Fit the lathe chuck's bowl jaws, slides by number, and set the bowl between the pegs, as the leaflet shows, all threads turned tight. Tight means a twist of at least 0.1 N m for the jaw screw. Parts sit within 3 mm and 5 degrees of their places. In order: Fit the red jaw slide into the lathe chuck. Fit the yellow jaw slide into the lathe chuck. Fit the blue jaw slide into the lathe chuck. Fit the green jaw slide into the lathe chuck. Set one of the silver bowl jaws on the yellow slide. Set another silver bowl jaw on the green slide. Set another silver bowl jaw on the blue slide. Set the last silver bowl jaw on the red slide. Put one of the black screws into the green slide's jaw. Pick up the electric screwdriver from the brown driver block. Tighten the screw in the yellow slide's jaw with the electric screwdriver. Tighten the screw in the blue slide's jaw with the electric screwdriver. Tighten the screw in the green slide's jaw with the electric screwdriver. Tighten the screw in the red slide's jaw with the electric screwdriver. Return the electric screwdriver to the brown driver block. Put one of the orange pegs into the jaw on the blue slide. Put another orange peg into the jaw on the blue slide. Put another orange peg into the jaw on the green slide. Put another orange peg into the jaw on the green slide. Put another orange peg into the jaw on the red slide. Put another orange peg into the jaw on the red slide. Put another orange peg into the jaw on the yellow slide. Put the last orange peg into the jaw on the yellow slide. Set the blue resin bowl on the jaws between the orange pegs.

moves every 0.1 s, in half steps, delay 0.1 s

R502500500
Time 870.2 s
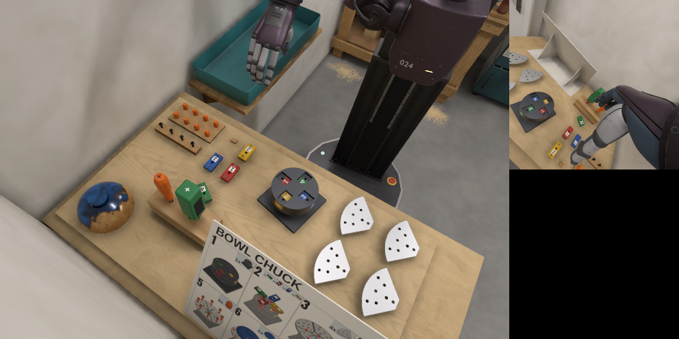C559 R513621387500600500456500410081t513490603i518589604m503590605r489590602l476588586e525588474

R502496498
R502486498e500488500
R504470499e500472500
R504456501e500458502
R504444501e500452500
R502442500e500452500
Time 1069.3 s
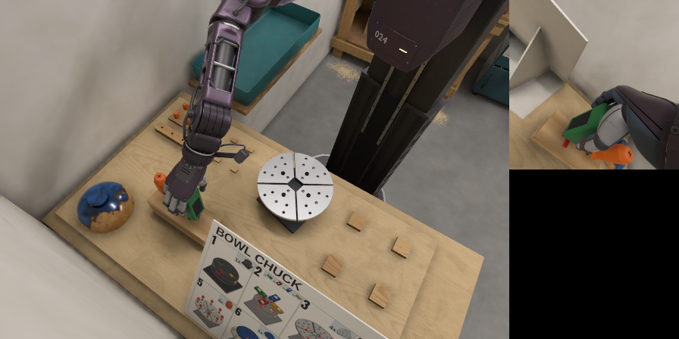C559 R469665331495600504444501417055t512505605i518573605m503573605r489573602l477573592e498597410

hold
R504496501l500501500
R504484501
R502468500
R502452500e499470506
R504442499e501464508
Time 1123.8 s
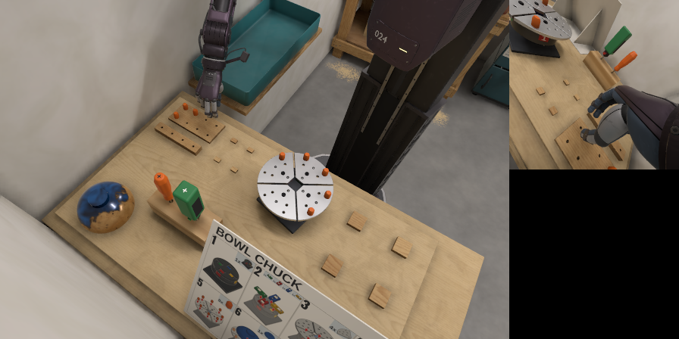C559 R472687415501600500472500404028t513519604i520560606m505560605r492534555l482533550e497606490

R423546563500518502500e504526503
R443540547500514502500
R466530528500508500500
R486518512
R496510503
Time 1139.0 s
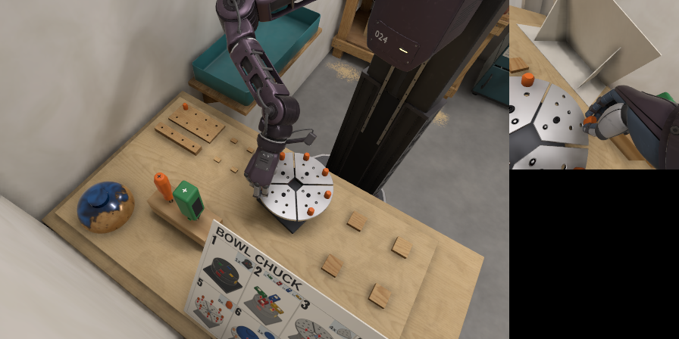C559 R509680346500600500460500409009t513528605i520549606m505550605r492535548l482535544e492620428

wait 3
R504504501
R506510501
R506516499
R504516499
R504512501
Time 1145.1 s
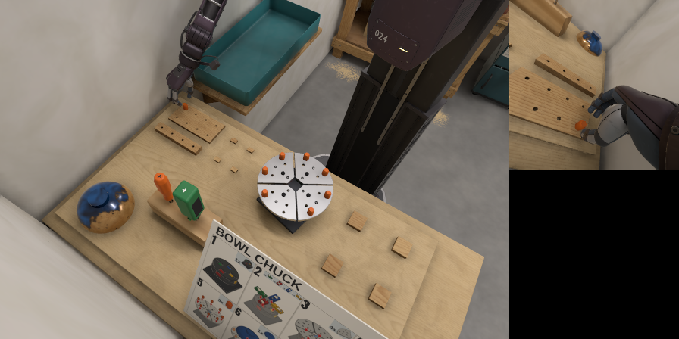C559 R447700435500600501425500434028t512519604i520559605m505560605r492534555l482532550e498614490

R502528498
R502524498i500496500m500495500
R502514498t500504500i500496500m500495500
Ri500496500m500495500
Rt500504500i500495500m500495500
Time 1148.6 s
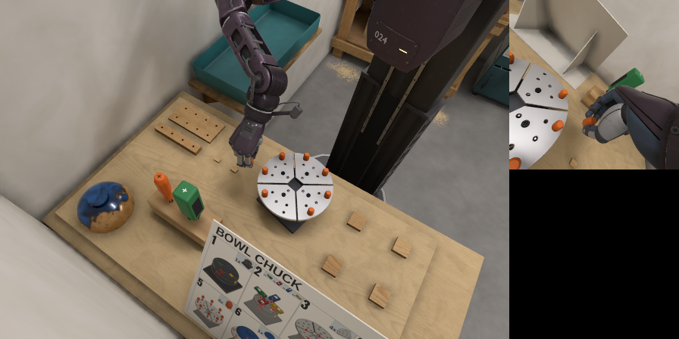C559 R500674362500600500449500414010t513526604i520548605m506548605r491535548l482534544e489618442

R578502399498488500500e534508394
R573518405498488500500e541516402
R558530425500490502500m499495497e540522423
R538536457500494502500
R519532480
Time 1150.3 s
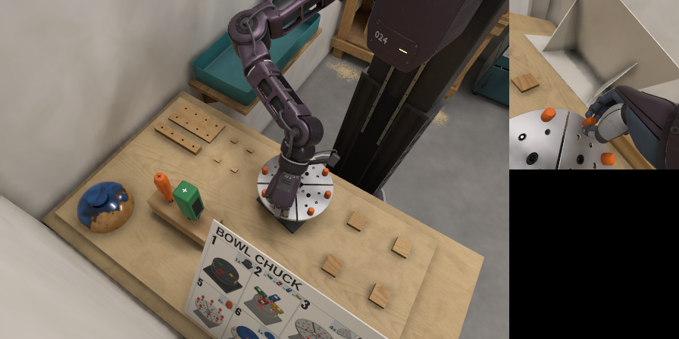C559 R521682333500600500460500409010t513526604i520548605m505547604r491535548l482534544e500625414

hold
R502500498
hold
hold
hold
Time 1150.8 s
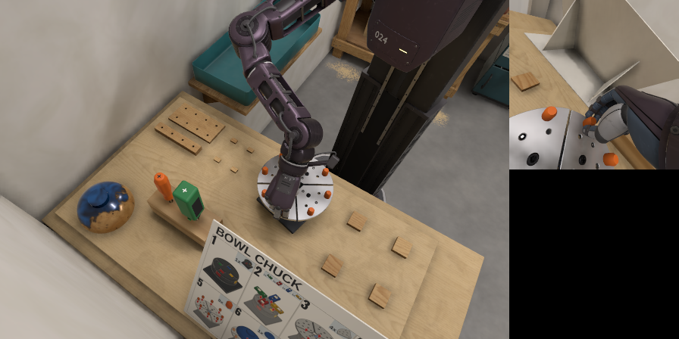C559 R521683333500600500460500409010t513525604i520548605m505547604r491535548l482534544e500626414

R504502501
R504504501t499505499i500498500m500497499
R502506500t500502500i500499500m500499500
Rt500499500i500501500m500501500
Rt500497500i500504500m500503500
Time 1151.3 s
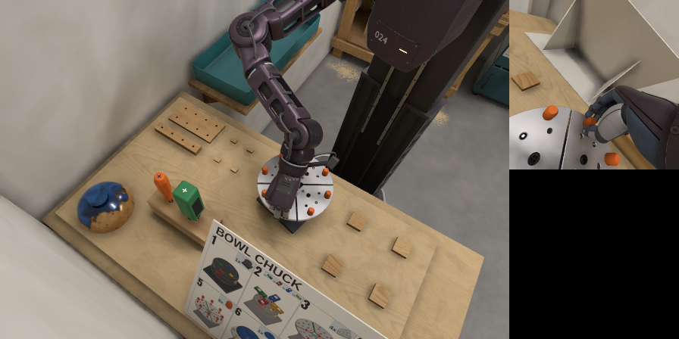C559 R521684333500600500460500409011t512525605i521548605m505548605r491535548l482534544e500626414

Rt500496500i500505500m500505500
hold
Rt501500500i500505500m500505500r500499502l500499502
Rt500501500r500498503l500499503
Rt500501500m500503500r500498503
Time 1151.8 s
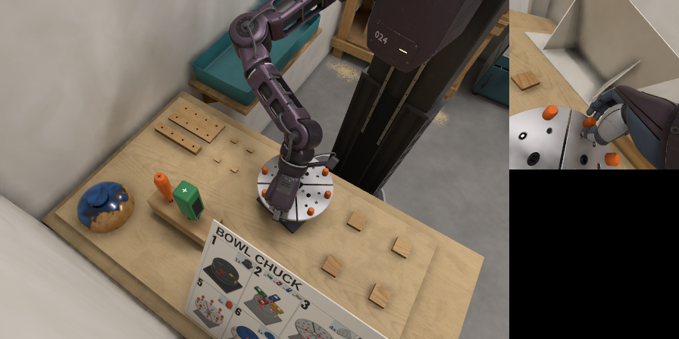C559 R521684333500600500460500409020t513521605i520555605m505554605r491535550l481534545e500626414

Rr500498503l500500502
R504494501r500500502l501500501
R504480501r500500502l501500501
R502462500500502500500t500495500i499506500m500506500l501500501
R491446509500504500500t500483500i499518500m500518500r500500502l500500501
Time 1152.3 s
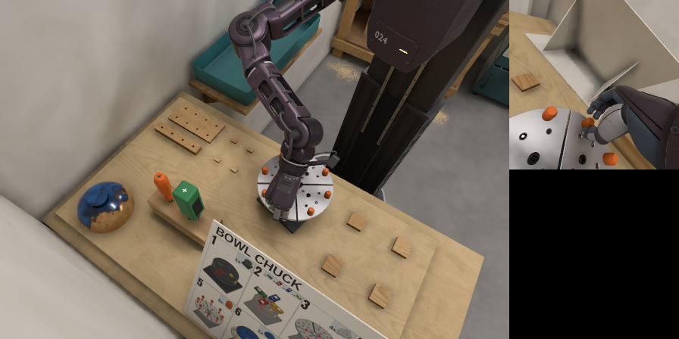C559 R521682333500600500460500409022t513522605i520556605m505556605r492533554l482533548e500626415

R477434519500506500500t500478500i500522500m500522500l500500501e475456521
R457420533502510500500r500501501l500500501e467444534
R446410539502512500500e466440542
R439404547500514500500e465436554
R437404548500514500500e469422554
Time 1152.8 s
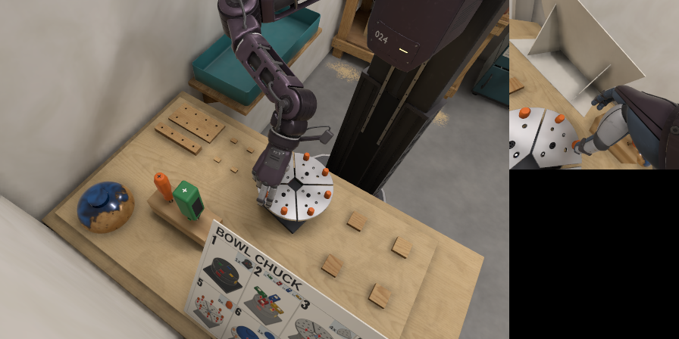C559 R512664340500600500453500412067t512500605i520579605m505579605r492534555l482533549e494615420

R435404550500516500500e472416559
R435404550502516500500
R437408550502516500500e486426561
R435406550502516500500e492420561
R433408550500516500500e498420560
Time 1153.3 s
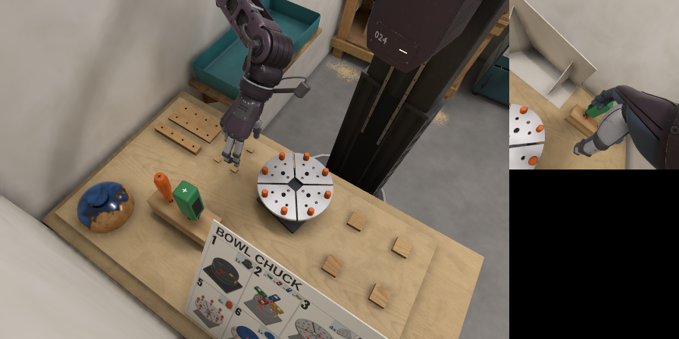C559 R496642352500600500442500419068t512499605i520579605m505579605r492534555l482533550e488597435

R433410550500516500500e504426559
R431408551500516502500e509434558
R433410552502516502500e511440552
R430410553502518500500e514448548
R432414554502518500500e516450544
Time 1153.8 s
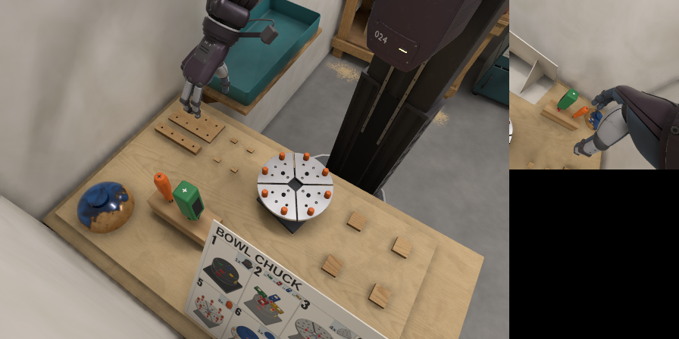C559 R481622364500600500433500426068t512499605i520579605m505579605r492534555l482533550e489580449

R433418552500516500500e519452541
R435424550500516502500e520452533
R446446539500514500500e515468524
R464470530502510500500
R482490514
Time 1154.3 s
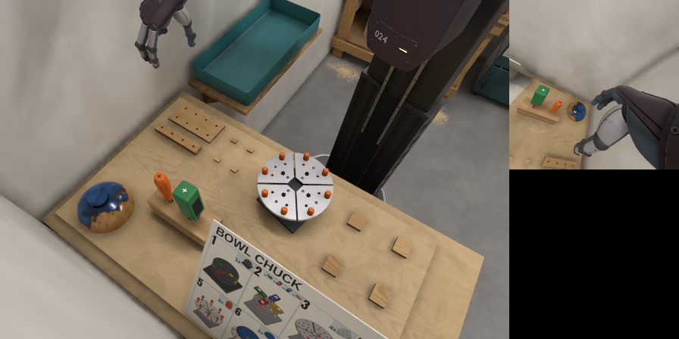C559 R464603377501600500423500437068t512499605i520579605m505579605r492534555l482533550e493569457

hold
R502500498500500502500
hold
hold
B500498503
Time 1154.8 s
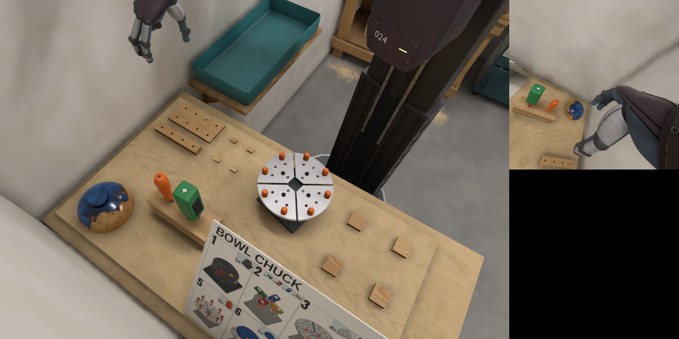C559 R462603378500600500422500438068t512499605i520579605m505579605r492534555l482533550e494569458

B500493513
B500485528
B501477544
R498500502 B502470557
B502465566
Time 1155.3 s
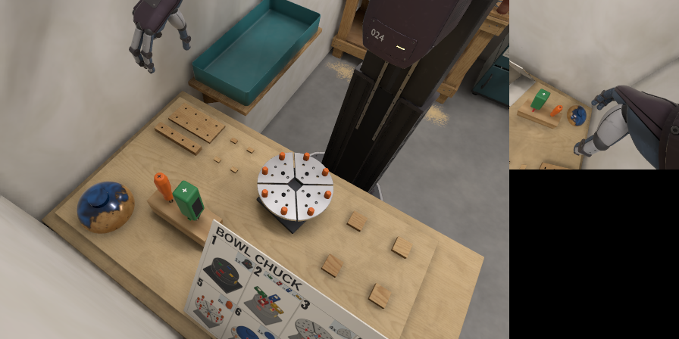C559 R463602370500600500428500431068t512499605i520579605m505579605r492534555l482533550e488569454

B503461573
B503460576
B503460577
B503461574
B503464568
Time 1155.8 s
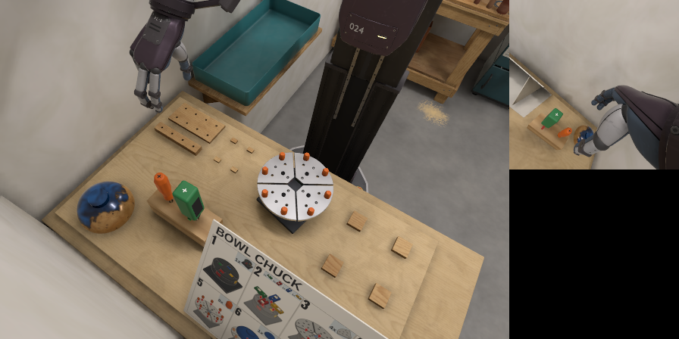C559 R467603351500600500446500416068t512499605i520579605m505579605r492534555l482533550e472569437

B502470557
B501477545
B500484531
B500492517
hold
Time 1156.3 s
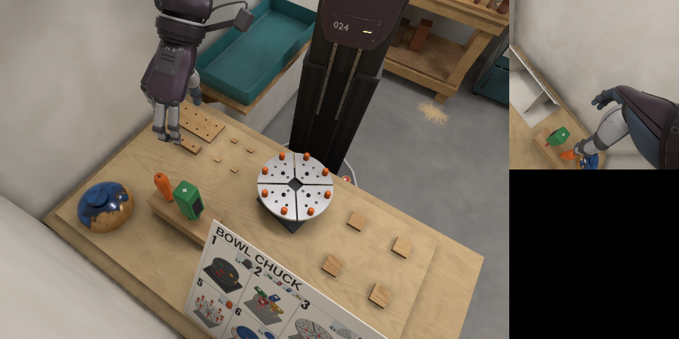C559 R475603336500600500463500407068t512499605i520579605m505579605r492534555l482533550e463569421

hold
hold
hold
hold
hold
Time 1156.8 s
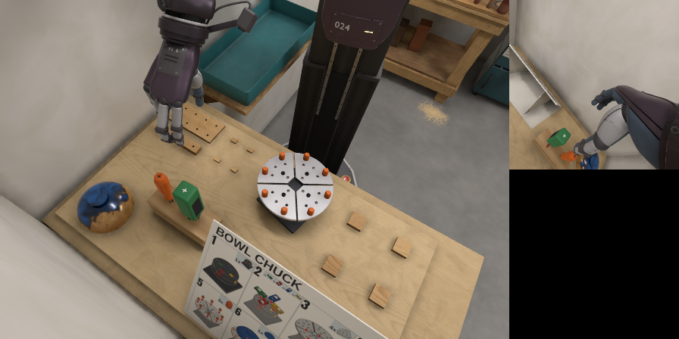C559 R476603335500600500464500407068t512499605i520579605m505579605r492534555l482533550e463569421

hold
hold
R504500501
R502506502e498508502
R502518502e500520502
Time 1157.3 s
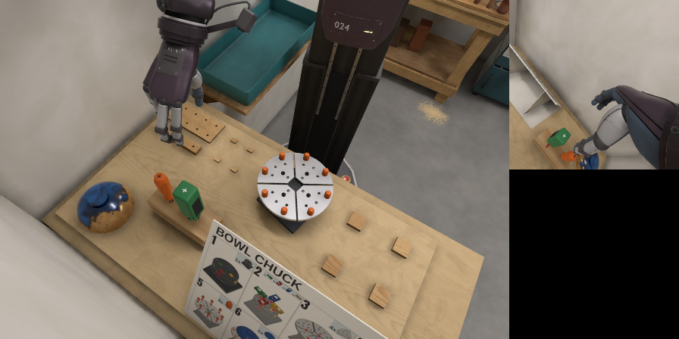C559 R476603335500600500464500407068t512499605i520579605m505579605r492534555l482533550e463569421

R502532502e500534502
R504544501e500546500
R504552501e498552500
R504560501e496556501
R502556500e498552502
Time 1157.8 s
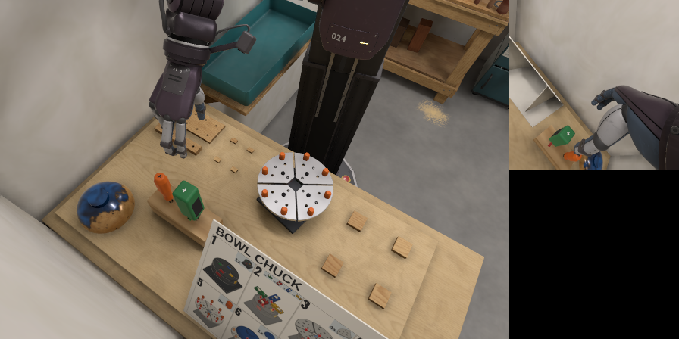C559 R476613336500600500464500407068t512499605i520579605m505579605r492534555l482533550e463577421

R502550500e498550502
R504540503e500546502
R504546503e498548502
R504544503e500546502
R502546500e500548500
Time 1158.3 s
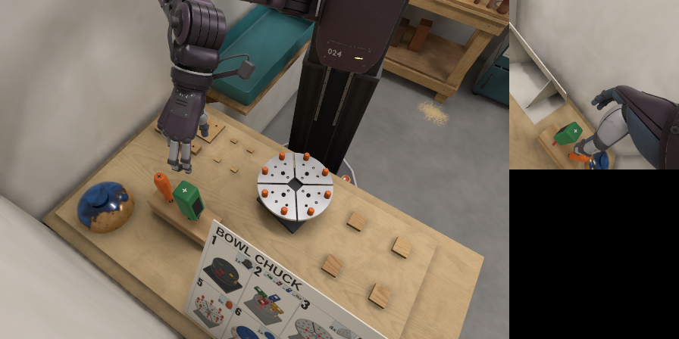C559 R476625336500600500464500407068t512499605i520579605m505579605r492534555l482533550e462589421

R504542501e500548500
R504544501e500548500
R504546501e500548502
R502550502e498550502
R502546502e498548502
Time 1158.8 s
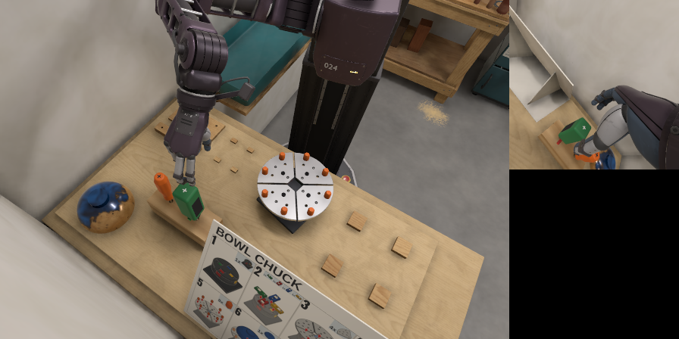C559 R476636335500600500464500407068t512499605i520579605m505579605r492534555l482533550e462600421

R502542502e500544502
R504540501e502544500
R504534501e502544500
R504524501e502534500
hold
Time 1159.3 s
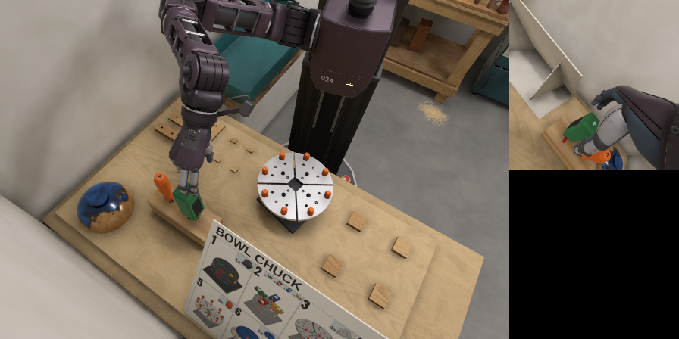C559 R476646336500600500464500407068t512499605i520579605m505579605r492534555l482533550e463611421

hold
hold
hold
hold
R483492504500504500500
R461486507500508500500e496494514
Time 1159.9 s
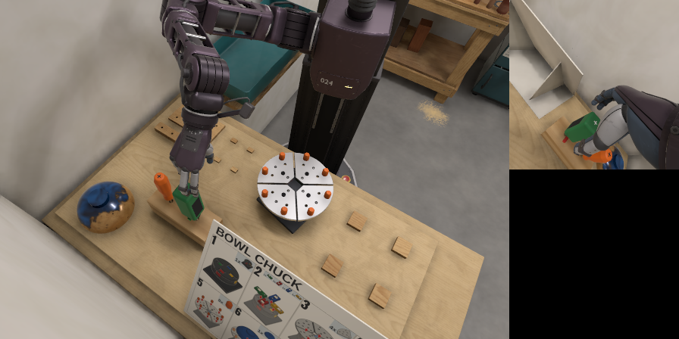C559 R476647336500600500464500407068t512499605i520579605m505579605r492534555l482533550e463613421

R428492511500514500500e493494521
R403506514500518500500e487506524
R389522516500520500500e481522522
R387530515500522500500e482526518
R385540515500522502500
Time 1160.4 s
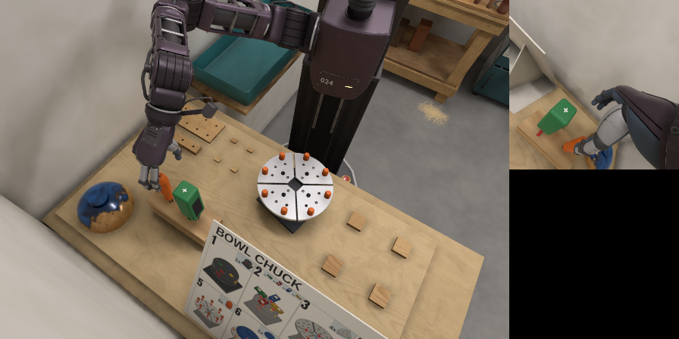C559 R455648338501600500452501412068t512499605i520579605m505579605r492534555l482533550e461614425

R389542516500522502500
R391548516500520502500
R391552516498520502500
R395556515500520502500
R399560515500520500500
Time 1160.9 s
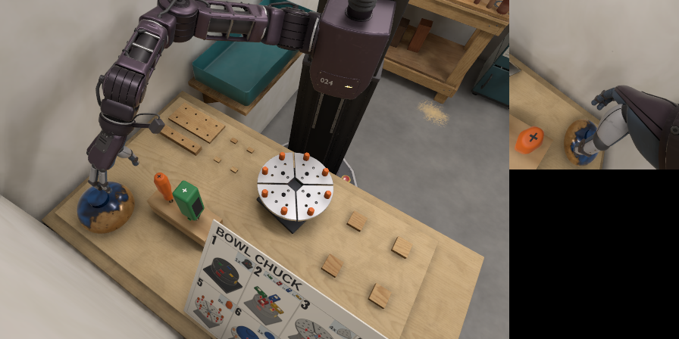C559 R428660342500600500438500422068t512499605i520579605m505579605r492534555l482533550e457622426

R406566512500520500500
R410574512498518502500
R422584510500516502500
R436586510500512502500
R459574505500508502500
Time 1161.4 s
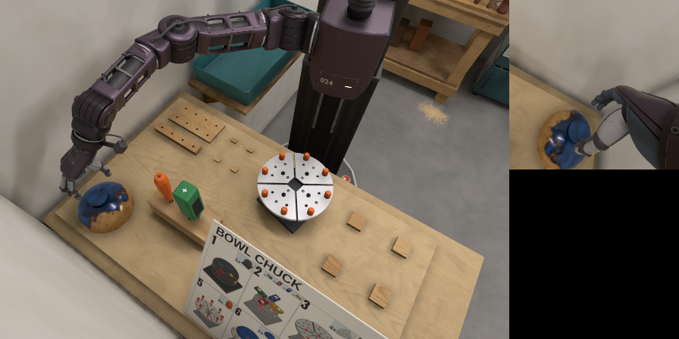C559 R407675345501600500427501431068t512499605i520579605m505579605r492534555l482533550e457632420

R482552502
R496528501
R502512502
hold
R504500501
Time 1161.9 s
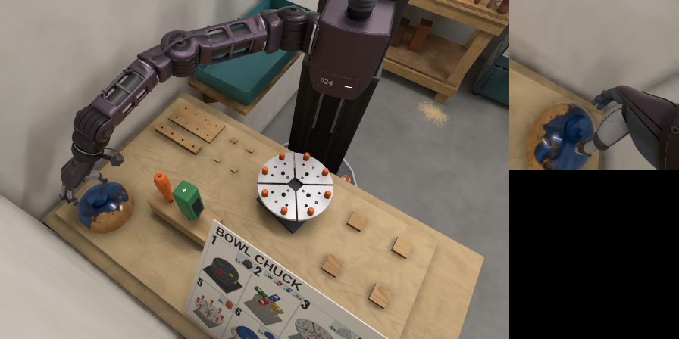C559 R401687346500600500425500434068t512499605i520579605m505579605r492534555l482533550e458640416

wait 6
R504496503
hold
hold
hold
R503514504500502500500
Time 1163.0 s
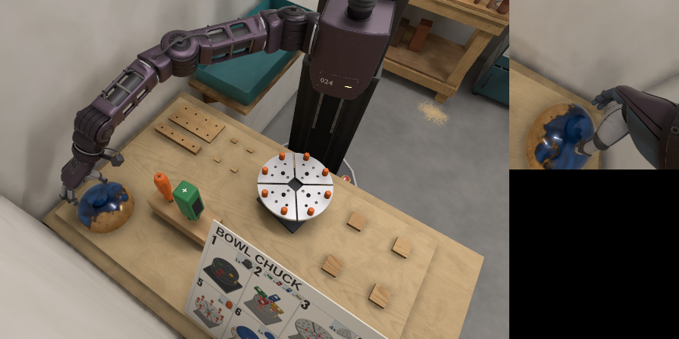C559 R401687346500600500425500434068t512499605i520579605m505579605r492534555l482533550e457639416

R505528507
R505538507500502500500e497508504
R503536504t500504500i500495500m500495500e500508500
R504530503e500512498
R504524503t500504500i500495500m500495500
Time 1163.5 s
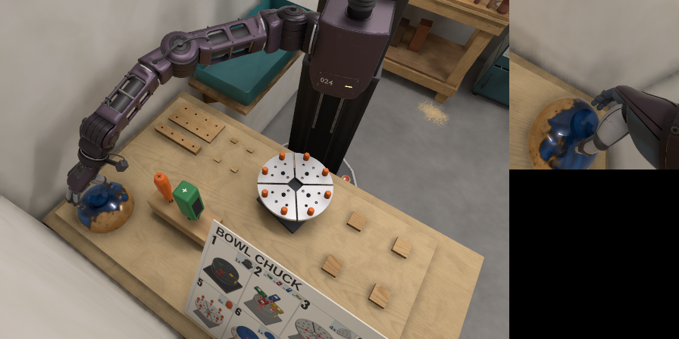C559 R401695347500600500424500435063t513501605i520577605m505577605r492534555l482533550e457641417

R502512502t500504500i500495500m500495500
R502504500t500504500i500495500m500495500
Rt500504500i500495500m500495500
Rt500504500i500495500m500495500
Rt500504500i500495500m500495500
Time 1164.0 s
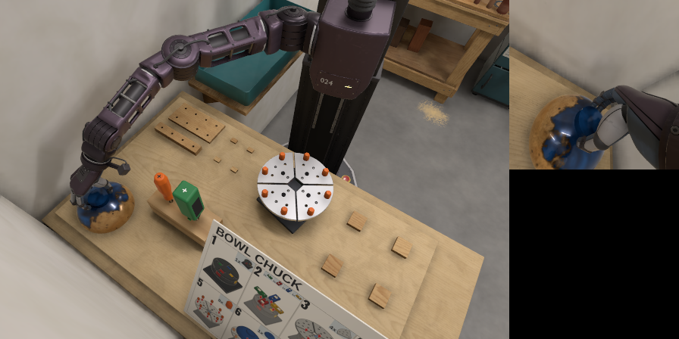C559 R401697346500600500424500435050t513507605i520569605m505569605r492534555l482533550e457643417

Rt500504500i500495500m500495500
Rt500499500i499500500m500495500
hold
Rt500504500i500498500m501500500
Rt500511499i500494499m500498499r500500499l500500499
Rt501517499i500492499m500495499r500500497l500500498
